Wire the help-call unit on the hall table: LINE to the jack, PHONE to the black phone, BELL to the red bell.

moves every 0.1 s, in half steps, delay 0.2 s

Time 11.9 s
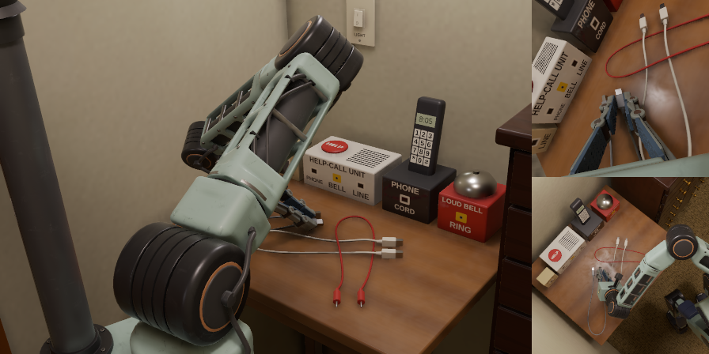C527 R512666533562575520503524403015e516565462

R500506510468500499500
R500506506472500499500
R500504504484500500500
hold
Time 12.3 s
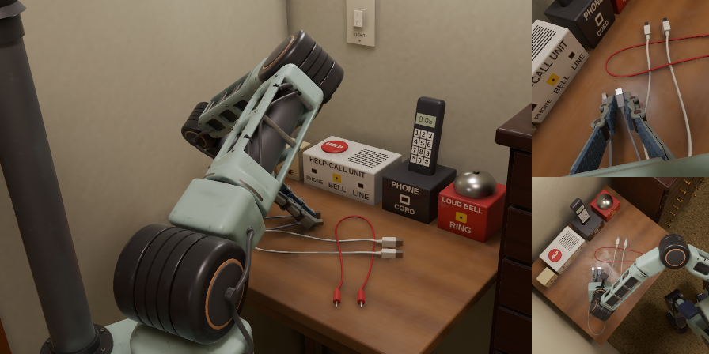C527 R512666535563578502502500400015e510571467

R500502500
hold
R500502500500500500492
R500502500500500500493
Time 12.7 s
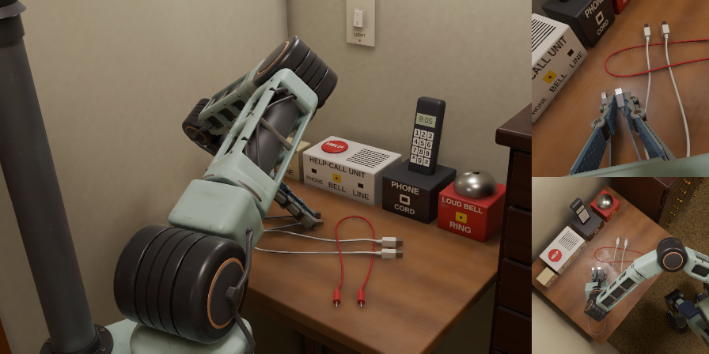C527 R512666535563578502503500400015e509572468

R500502500500500500493
hold
R500498500
R498480502
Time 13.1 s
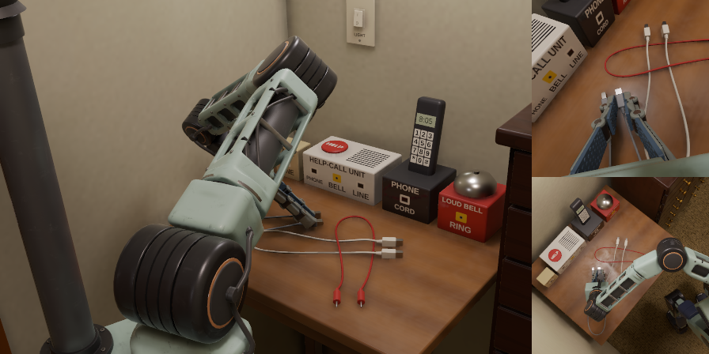C527 R512667535563578501502500400014e509572468

R496458506502498500500
R488438514500488508500
R479432524498480516500
R475438533498474520500
